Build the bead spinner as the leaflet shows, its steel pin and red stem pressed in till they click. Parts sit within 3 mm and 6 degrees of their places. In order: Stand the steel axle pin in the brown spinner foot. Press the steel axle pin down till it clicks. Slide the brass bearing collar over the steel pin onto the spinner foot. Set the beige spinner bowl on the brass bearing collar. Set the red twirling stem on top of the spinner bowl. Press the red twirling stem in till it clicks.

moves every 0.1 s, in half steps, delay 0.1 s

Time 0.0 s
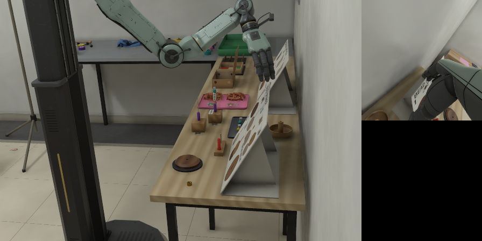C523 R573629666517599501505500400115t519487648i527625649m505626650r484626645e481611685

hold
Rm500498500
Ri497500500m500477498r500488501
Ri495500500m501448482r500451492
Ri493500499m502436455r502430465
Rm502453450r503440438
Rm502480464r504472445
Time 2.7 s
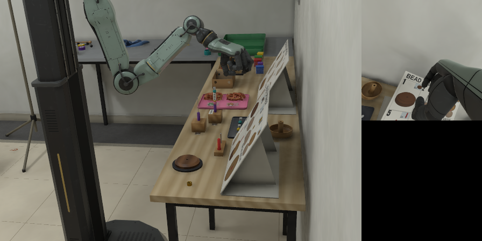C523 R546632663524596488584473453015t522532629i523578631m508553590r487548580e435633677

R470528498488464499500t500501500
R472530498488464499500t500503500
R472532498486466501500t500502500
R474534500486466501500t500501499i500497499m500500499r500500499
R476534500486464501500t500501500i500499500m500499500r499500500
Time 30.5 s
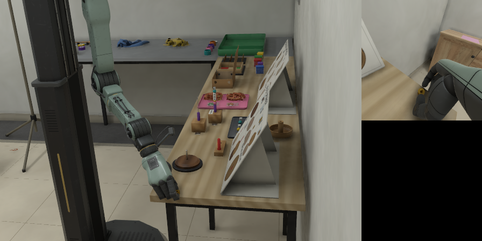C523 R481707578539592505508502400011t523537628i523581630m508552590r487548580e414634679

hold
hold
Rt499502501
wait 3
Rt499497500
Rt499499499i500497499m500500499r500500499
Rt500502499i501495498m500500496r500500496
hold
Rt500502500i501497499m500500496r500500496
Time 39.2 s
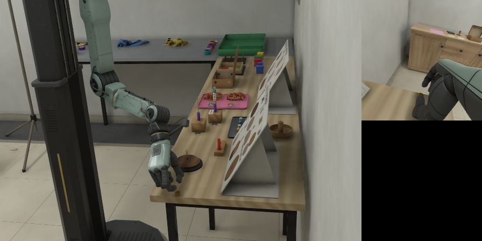C523 R482699577536592486460501408015t522533629i523580631m508553590r487548580e413634678

R506500502500536500500
R506500502500536500500
R506500502502538500500
R508500503502538500500
R508502501502538500500
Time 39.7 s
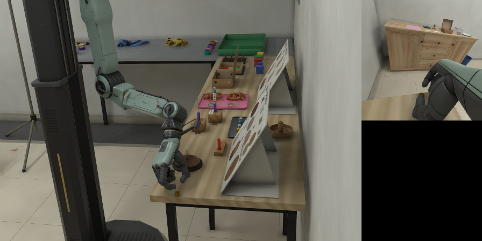C523 R483699577529592473430501428015t522533629i523580631m508553590r487548580e420634672

R506502500502536500500
R506500502502536500500
R506502502500538502500
R506502500500538502500
R506502500502536500500
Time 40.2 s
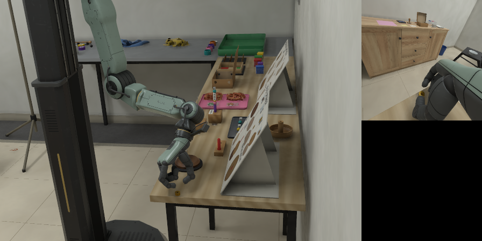C523 R485699577518592465409501458015t522533629i523580631m508553590r487548580e432633664

R506504500502536500500
R504504500502536500500
R502502500502530500500
R502502500500520500500
hold
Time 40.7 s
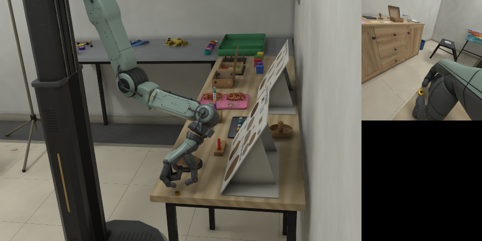C523 R485700577506592461401502490015t522533629i523580631m508553590r487548580e445628655

R500498500502502500500
hold
R500500500500500500500
hold
R498502500
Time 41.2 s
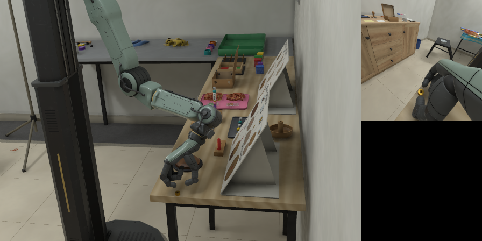C523 R485700577504592461400502494015t522533629i523580631m508553590r487548580e446627654

R490510499
R482518497
R482520497
R488518497
R494520500
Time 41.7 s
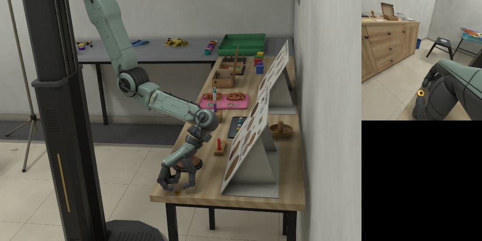C523 R482703577504592461400501494015t522533629i523580631m508553590r487548580e445628654

R498524500
R502518500
R500510500
R500510500
Rt500503501i500497501
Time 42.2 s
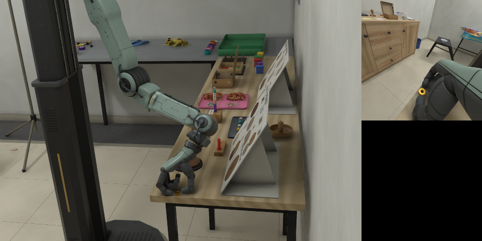C523 R482707577504592461400501494014t522533628i523580630m508553590r487548580e446627653

Rt500505501i500496501
hold
Ri501496500
Rt499502500i500495500
hold
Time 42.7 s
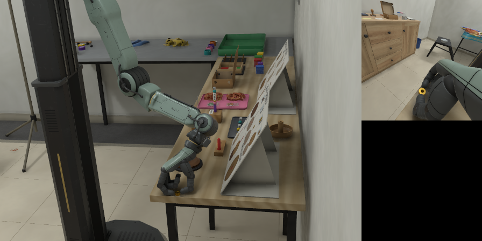C523 R482707577504592461400502494009t523537629i524577630m508553590r487548580e446627653

Rt499502500i500496501
Ri500496501
Rt499503501i500496501
Rt499499500i500499500
Rt500501499i501498499m500500498r500500498
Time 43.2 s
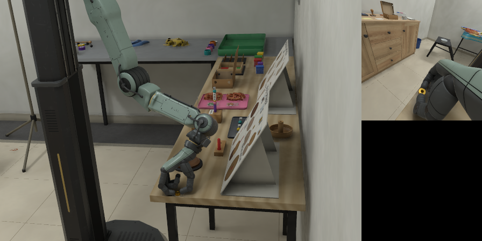C523 R482707577504592461400502494005t523538628i524572630m508553590r487548580e446627653

Rt500503498i501496498m500499496r500500496
R500506502t500504498
R500500502t499505499i500495499m500500496r500500496
R500492502t500505499m500500496r500500497
R500486500m500500496r500500497
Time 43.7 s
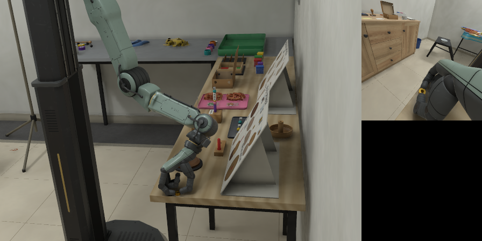C523 R482707577504592461400501494003t523539627i525571630m508552586r487548575e445628653

R500478500t501503499i501496498m500500496r500501497
R500470500t500502500i500498499m500500496r500501497
R500472500m500501497r500501498
R500486500m500501499r500501499
Rr500501500
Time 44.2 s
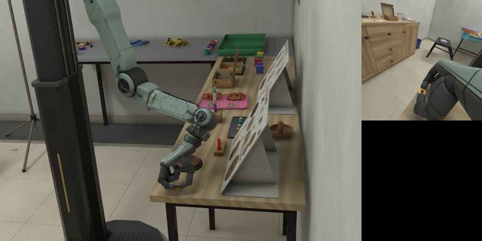C523 R482701577504592461400502494004t523539628i524571630m508553579r487549571e444628655

Rm500500501r500500501
Rm500500501
R500490504500496500500
R501470508500488500500
R504454526500480500500
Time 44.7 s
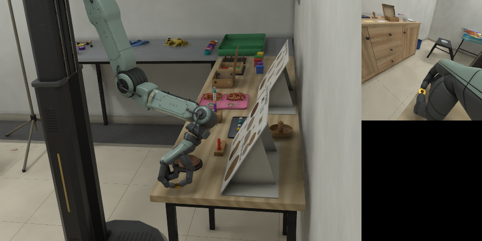C523 R482699577505592461400501492004t522539629i524571630m508553580r487550571e443629655

R508450551500472500500
R509456571500468500500t501504498i501496498r500501499
R512464581500466500500m500500498r500501498
R513474587500464500500t501505498i501495498m500500497
R515482589500464500500m500501497r500501498
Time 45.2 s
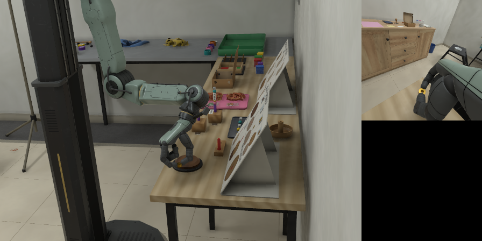C523 R485687594515592464407501464004t523539628i524571630m508553579r487551570e429633668

R515488591500466500500t500505498
R515490591500466500500t500506498i501494497r500501498
R515496591500464498500m500500499
R515506591502464498500
R512516577502468500500
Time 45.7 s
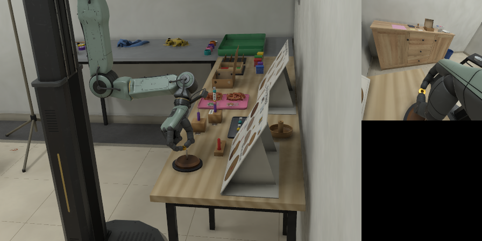C523 R489685619526592470423501436004t523540628i524571630m508554576r487552567e413634676

R508526547502476500500
R504526520502486498500
R502514506t501505499i501495498
R500504502t501504499
Rt500502500i500497499m500500501r500500501
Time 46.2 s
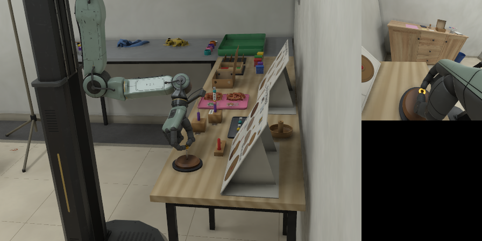C523 R491689628530592475434502425004t523540629i524571631m508554576r487552567e406634676

Rt500502499m500499502r500499502
R502502500m500499503r500499503
R502508502m500499503r500499503
R502512502
R502510500
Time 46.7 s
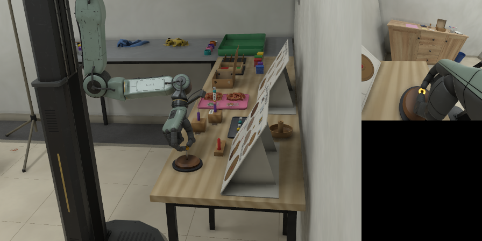C523 R491690629530592475434502425004t523539629i524571631m508553579r487551571e406634676

R500508500
R500510500
R500510500
Rm500500501
Rr500499501
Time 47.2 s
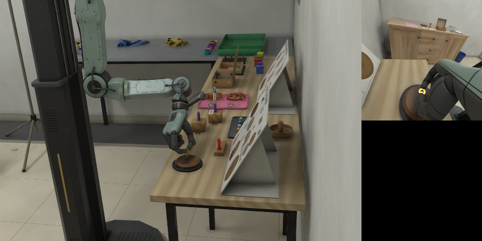C523 R491693628531592475434502425004t523539629i524571631m508553580r487551571e406634676

hold
hold
R500508502
R500518502
R500524502
R500524500
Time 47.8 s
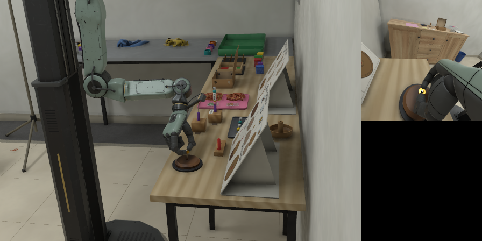C523 R491695629530592475434502425004t523539629i524571631m508553581r487550572e406634676

R500524500
R500522502t501503499i501496498m500500499r500501499
R500516502t500502499
R500510500i500497499m500501500
Rt500501500i500499500m500500501r500499501
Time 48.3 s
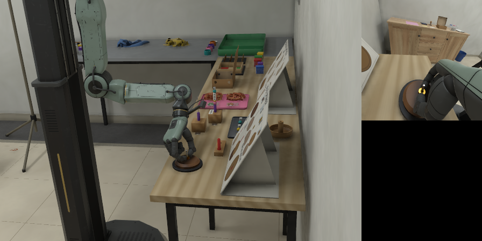C523 R491701629530592475434502425004t523539629i524571631m508553580r487551571e407634676

R502502502t499500500i500501500r500499501
Rt500499500
R500504500i500501500
Rt500498500i500501500
R500502500t500496500i499504500
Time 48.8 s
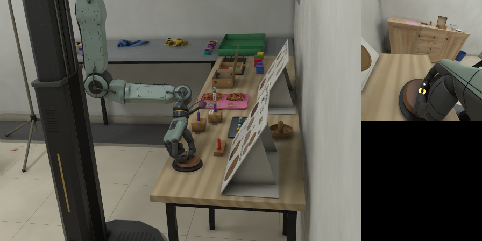C523 R491701629531592475434502425005t523538628i524572630m508553581r487550572e407634676

Rt499491502i498510500m500500502r500499502
Rt499491501i498511501m500500505r500499505
Rt499492501i499509501m500500507r500499506
R500500500t499495500i499506501
R500494500t499500500i499502501m499500504r500500503
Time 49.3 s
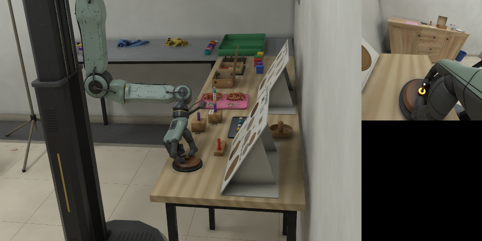C523 R491701629531592475434502425018t523530629i523581630m508553585r487548577e407634676

R500484500t500503499i500498500
R498470498t501510497i502490497m500500498r500500498
R498460498t502515495i503485494m500500496r500500496
R500454500t500501501i500500501m500500501r500500501
R502452502498498502500t499494502i499504502
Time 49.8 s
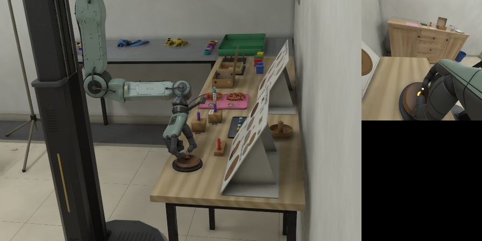C523 R491695629531592476434502425008t523537626i524575628m508553587r487548577e406634676

R506456504494490504500t499490503i498508503m500500503
R509460509489482507500t500493501i499507501
R519460517485474509500t500495500i499507500
R528458524483470511500t500496500
R534460531483468511500
